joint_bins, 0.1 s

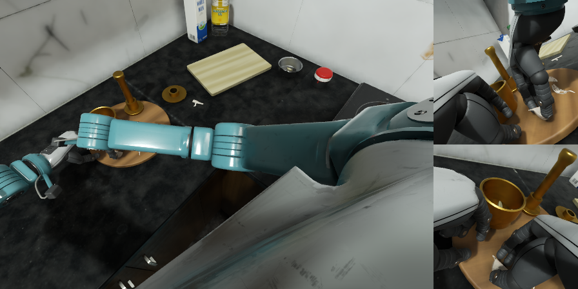R joints 46 -2 -54 70 3 -84 93, 549 3 35, 3 28 -96, 79 -60 -15, 18, tips 15 30 125, 21 63 125, 4 63 125. L joints 82 22 -128 63 55 22 50, 578 46 50, 10 -48 -87, -64 64 -43, 6, tips 15 -31 124, 15 -61 125, 6 -44 75. Torso joints 360. Base. Head -37 57. Camera 107 -42 583, 43 -32 -84, -60 -80 0

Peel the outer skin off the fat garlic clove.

128 128 128 128 128 128 128 41 128 130 128 128 126 128 128 126 128 128 128 128 128 128 128 128 17 128 128 128 128 128 128 128 128 128 128 128 128 128 128 128
